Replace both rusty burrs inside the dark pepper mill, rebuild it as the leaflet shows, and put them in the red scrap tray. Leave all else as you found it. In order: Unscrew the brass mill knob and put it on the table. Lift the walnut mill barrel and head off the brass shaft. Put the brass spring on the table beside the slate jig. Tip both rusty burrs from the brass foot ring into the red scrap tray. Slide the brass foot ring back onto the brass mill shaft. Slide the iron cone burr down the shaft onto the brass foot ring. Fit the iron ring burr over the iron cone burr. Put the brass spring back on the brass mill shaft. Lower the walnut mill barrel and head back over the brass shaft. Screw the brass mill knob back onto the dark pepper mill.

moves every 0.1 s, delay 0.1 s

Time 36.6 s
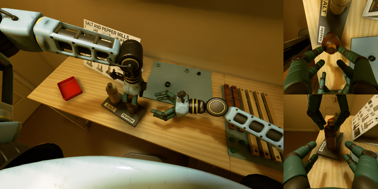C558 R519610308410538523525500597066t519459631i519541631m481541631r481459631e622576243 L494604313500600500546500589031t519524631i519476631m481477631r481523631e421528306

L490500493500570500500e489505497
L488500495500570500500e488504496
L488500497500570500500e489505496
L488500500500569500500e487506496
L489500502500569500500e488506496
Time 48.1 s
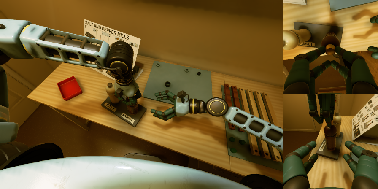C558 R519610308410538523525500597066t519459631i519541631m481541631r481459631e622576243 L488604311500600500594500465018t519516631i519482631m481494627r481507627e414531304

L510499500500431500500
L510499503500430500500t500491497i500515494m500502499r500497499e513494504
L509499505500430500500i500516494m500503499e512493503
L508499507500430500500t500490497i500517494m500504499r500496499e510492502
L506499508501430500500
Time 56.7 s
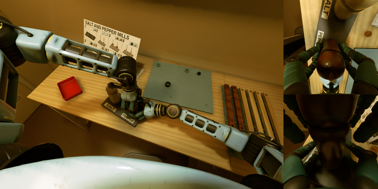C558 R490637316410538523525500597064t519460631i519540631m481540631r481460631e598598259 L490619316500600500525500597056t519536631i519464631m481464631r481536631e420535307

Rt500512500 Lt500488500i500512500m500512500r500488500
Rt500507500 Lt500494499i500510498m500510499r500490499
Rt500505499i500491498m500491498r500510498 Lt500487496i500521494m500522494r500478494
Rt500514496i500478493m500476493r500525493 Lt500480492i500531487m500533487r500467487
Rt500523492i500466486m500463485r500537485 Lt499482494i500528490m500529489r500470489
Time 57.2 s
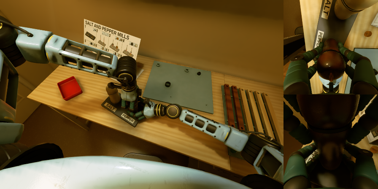C558 R489637316410538523525500597042t519471631i519529631m481531631r481468631e598598259 L490619316500600500525500597035t519526630i519475631m481474631r481527631e420535307

Rr500537486 Lt499484495i500525491m500526490r500472490
Rt500520493 Lt499486496i500523492m500525491r500474491
Rt500519494i500470488m500465487r500535487 Lt499487496i500522492m500524491r500475491
Rm500466487 Lm500523492r500476492
Li500521493
Lm500522492r500477492
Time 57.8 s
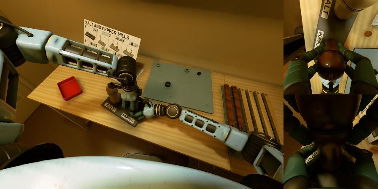C558 R489637316411538524526500597039t519472630i519527630m481531631r481469631e598597259 L490619316500600500525500597035t519526630i519475631m481474631r481527631e420535307

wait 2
L499496499
L499493499
L500491499
L500489499
hold
Rt500514497i500478493m500474492r500527492
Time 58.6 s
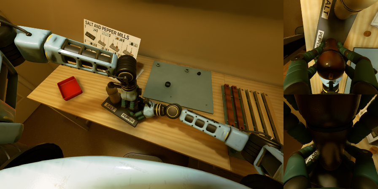C558 R489636316410538524525500597038t519472630i519527630m481531631r481469631e599597259 L490618316500600500525500597035t519526630i519475631m481474631r481527631e419534307

R501502499500500500500t500505499i500492498m500491498r500509498 L499494499
Rt500499500i500501500m500501500r500499500
Rt499497500i500503500m500503500r500497500 Lt500488497m500523492
Rt499496500i500505500m500505500r500496500
R501500498t499491500i500511500m500508500r500492500
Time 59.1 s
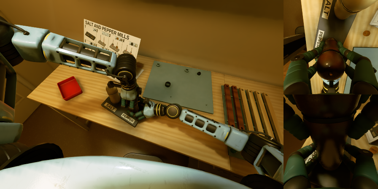C558 R489637316410538524525500597044t519469630i519529630m481533631r481466631e598597259 L490617315501600500525500597035t519526630i519475631m481474631r481527630e419534307

Rt500490501i500511501m500506500
Rt500493501i500507501r500497500
Rt500498500m500501500
Rt500501500r500501500
L500498499
L500493499
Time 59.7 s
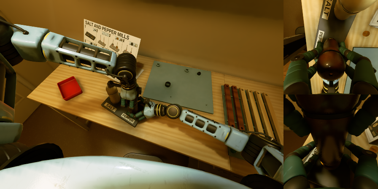C558 R490637316410538524525500597063t519460631i519539631m481539631r481460631e599598259 L490617315500600500525500597035t519525630i519475631m481474631r481527631e419534307

L500488499
L500485499
L500484498
L500488499
hold
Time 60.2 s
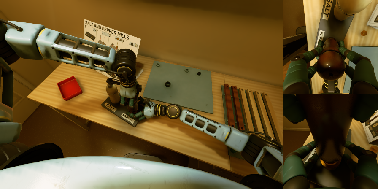C558 R490637316410538524525500597062t519461631i519539631m481539631r481460631e599598259 L490611316500600500525500597035t519525630i519475631m481474631r481527631e418532306

hold
hold
L500493499
R500499499 L500486498500500499500
R503494498 L499477498500500498500
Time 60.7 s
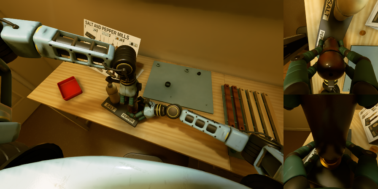C558 R490637316410538523525500597062t519461631i519539631m481539631r481460631e598598258 L490609316501600500525500597035t519525630i519475631m481474631r481527631e417531305

R507488497500500499500 L499470498500500497500
R511482496500500498500 L499460498
R513478495500500498500 L499453497e493481490
R513478495499500498500 L498446496e495478489
R512481496t500506500i500494500m500494500r500506500 L496443495e493478487
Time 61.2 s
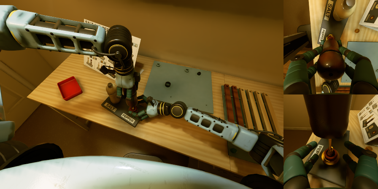C558 R494631315411540524526500597062t519461631i519539631m481539631r481460631e603594258 L490594315503600500525499597035t519525630i519475631m481474631r481527631e414526302

R507488497t500512500i500488500m500488500r500512500 L484448493
Rt500512500i500488500m500488500r500512500 L470457491
Rt500511500i500488500m500488500r500512500 L456469489
Rt500506499i500491498m500491498r500509498 L447478487
Rt500504500i500496500m500496500r500504500 L445484486
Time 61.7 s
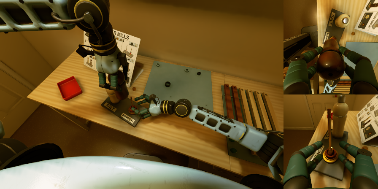C558 R496627314412540523525500597035t519475631i519526631m481526631r481474631e606591258 L479575312504600501525498597035t519525630i519475631m481474631r481527631e404521294

Rt500507499i500489498m500490498r500510498 L448486487
Rt500513496i500480493m500481494r500520494 L459490489
Rt500503499i500495499m500496499r500504499 L472493492
Rt500494502i500507502m500507502r500493502 L485496495
hold
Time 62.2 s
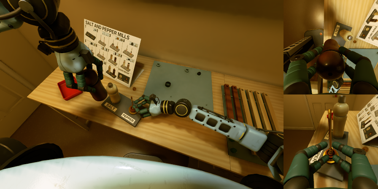C558 R496627315412540523525500597016t519482630i519515629m481515629r481485629e607591258 L460570308504600500525499597035t519525630i519475631m481474631r481527631e388529279

hold
Rr500497501
hold
hold
hold
L501499499
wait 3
R495502500
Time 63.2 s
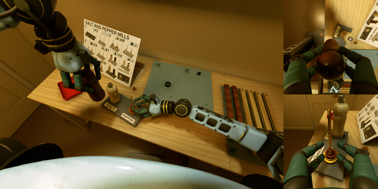C558 R496627315412540523525500597029t519477631i519522631m481523631r481477631e606591258 L459569308503600500525499597035t519525630i519475631m481474631r481527631e388528279

R489505501
R484507502
R483506503500500499500 Lt499489498i501520493m501523492r501476492
R488503502
hold
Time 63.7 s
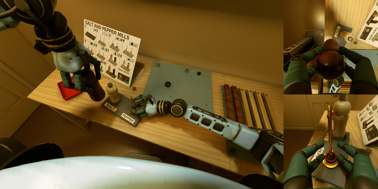C558 R491629316412541523525500597030t519477631i519522631m481523631r481477631e602593260 L459569308503600500525499597035t519526630i519475631m481474631r481527631e388528279

L501499498
Rt500507500i500494500m500495500r500506500 Lm501522492r501477492
Rt500506500i500496500m500496500r500505500 Lt499490498i501519494m501521493r501478493
Rt500504499i500494499m500495499r500506499 Lm501521493r501478493
Rt500505500i500496500m500496500r500504500 Li501518495m501521493r501479493
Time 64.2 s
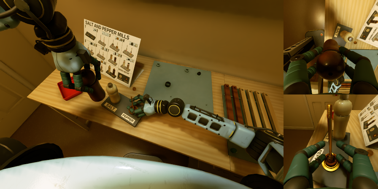C558 R490629316412541523525500597021t519482631i519519631m481520631r481481631e601594261 L459569307503600500525499597035t519526631i519475631m481474631r481527631e388528279

Rt500506500i500495500m500496500r500505500
Rt500505500
Rt500503499i500496500m500496500r500505500 Lm501520493r501479493
Rt500502500i500497500m500496500
Rt500501500i500499500m500500501r500501500 Lt500490498i501517495m501520494
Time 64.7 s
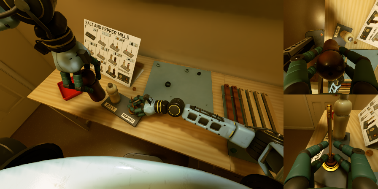C558 R490629316412541523525500597009t519488631i519513631m481515631r481487631e601594261 L459569307503600500525499597035t519526631i519475631m481474631r481527631e388528279

Rt500503499i500496498m500497498r500504498 Li501517495m501520494r501479494
Rm500497498 Li501517495m501520494r501479494
Rt500499500i500499500m500496500r500502500 Lt499491498i501517495m501519494r501480494
Rt500498501 Li501516495m501519494r501480494
Rm500496501
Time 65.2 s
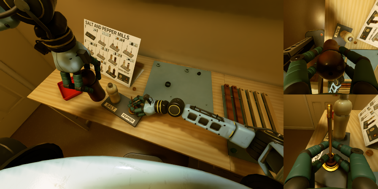C558 R490629316412541523525500597003t519490630i519510630m481514630r481488631e601594261 L459569307503600500525499597035t519526631i519475631m481474631r481527631e388528279

R500498498i500501501m500496500
R500492498m500496499
R500484499m500496499r500503499e504493504
R500469499m500496499r500504499e506490506
R500457499m500495499e508487508
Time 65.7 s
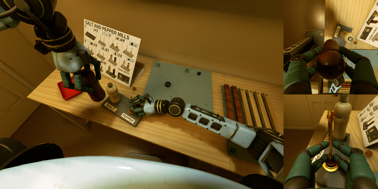C558 R490626316412541523525500597007t519488631i519511631m481512632r481487632e603592262 L459570307503600500525499597035t519526631i519474631m481474631r481527631e388528279

R500448498r500505499
R500445499m500495498
R500444499r500506498
R500447499
R500457498m500495497
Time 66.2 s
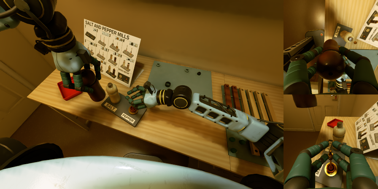C558 R490606316412541523526500597007t519488631i519511631m481512632r481487632e605587265 L459569307503600500525499597035t519526631i519474631m481474631r481527631e388528279

R500469498r500506497
R500482498r500507497
hold
R500497499
Rm500494498r500507497
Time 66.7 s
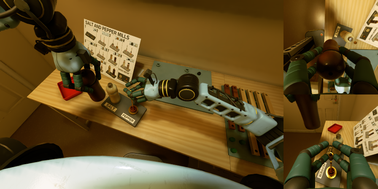C558 R490593316412541523525500597007t519488631i519511631m481513631r481488631e605584268 L459569307503600500525499597035t519526631i519474631m481474631r481527631e388528279

hold
R501500499m500493498
R506501503501501500500
R514504508501503500500r500507497
R526513514500506500500m500492497
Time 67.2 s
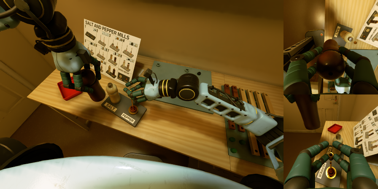C558 R491593317412541524526500597007t519488631i519511631m481513632r481488631e606584268 L460569307503600500525499597035t519526631i519474631m481474631r481527631e388528279

R536523516500509500500
R540535510500510500500
R539545500500511500500r500508498
R533552488500510500500m500491497
R526555478500509500500
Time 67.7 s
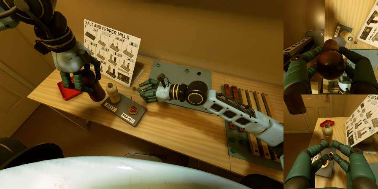C558 R504604322415541534537500593007t519488631i519511631m481512631r481488631e613583258 L459569307503600500525499597035t519526631i519474631m481474631r481527631e388529279

R519555471500508500500r500508497
R514555468500507500500
R509554472500505500500r500509496
R505552480500503500500m500491496
R502541489500502499500
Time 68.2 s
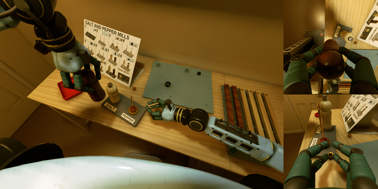C558 R513628311420540544548500588007t519488631i519511631m481512631r481488632e616587243 L459569308503600500525499597035t519526631i519474631m481474631r481527631e388529279

R501529495r500509496
R501518498
R501513498500500500500t500494500i500506500m500497497r500503497
R501507499t500491500i500510500m500502497r500498497
Rm500504497r500497497
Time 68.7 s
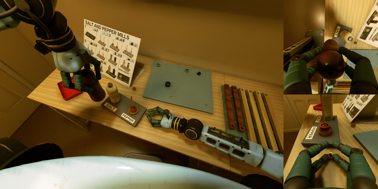C558 R514642309421541545549500587012t519485631i519514631m481512631r481487631e614590243 L459569308503600500525499597035t519526631i519474631m481474631r481527631e388528279

Rm500505499r500496498
Rt500498500i500502500m500505501r500495500
Rm500505502r500494502
Rm500504502
Rr500497502
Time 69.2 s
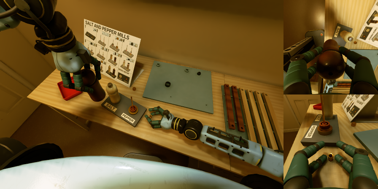C558 R514642309421541545549500587026t519479631i519521631m481518630r481482629e614589243 L459569308503600500525499597035t519526631i519474631m481474631r481527631e388528279

hold
hold
R501493498t500488500i500512500m500513500r500488500
R501486498t500480500i500520500m500521500r500480500
R498476499501497501500e508486510
R491469501501493503500e510474529
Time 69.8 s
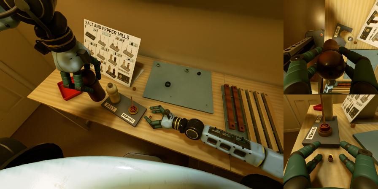C558 R514640308421541545549500587052t519465632i519533632m481533631r481467631e615589242 L459569308503600500525499597035t519526631i519474631m481474631r481527631e388528279

R485474503501490505500m500505500e506461553
R483486506501490505500e498455567
R485496507502490503500e489453570
R487499508502490502500
R486499507502489502500
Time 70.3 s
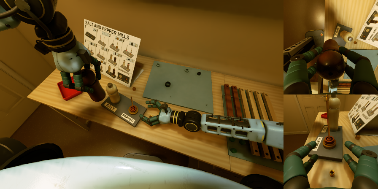C558 R507632310413534535537500593065t519459631i519540631m481541631r481459631e616575262 L459570308503600500525499597035t519526631i519474631m481474631r481527631e388528279

R485499506501489503500
R487499504501491502500
hold
hold
hold
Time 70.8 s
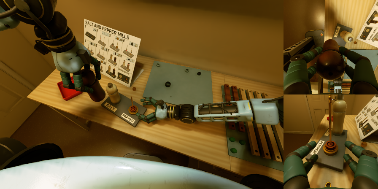C558 R502632313408531524525500597065t519459631i519541631m481541631r481459631e607565278 L460570307503600500525499597035t519526631i519474631m481474631r481527631e388528279

hold
R494503501
R487508503
R479511505
R475512505
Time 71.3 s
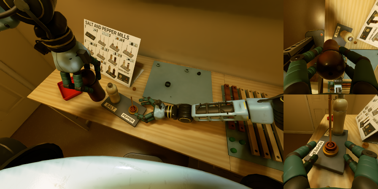C558 R498634314408531524525500597065t519459631i519541631m481541631r481459631e604568280 L459569307503600500525499597035t519526631i519474631m481474631r481527631e388528279

R475510505
R478507505
R486503503
hold
hold
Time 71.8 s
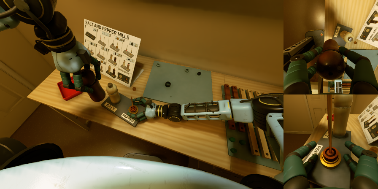C558 R490637316408531524525500597065t519459631i519541631m481541631r481459631e598573282 L460569307503600500525499597035t519526631i519474631m481474631r481527631e388528279

Rt500506500i500494500m500494500r500506500
Rt500512500i500488500m500488500r500512500
Rt500512500i500488500m500488500r500512500
Rt500507500i500493500m500492500r500507500
Rt500505498i500491498m500491498r500510498
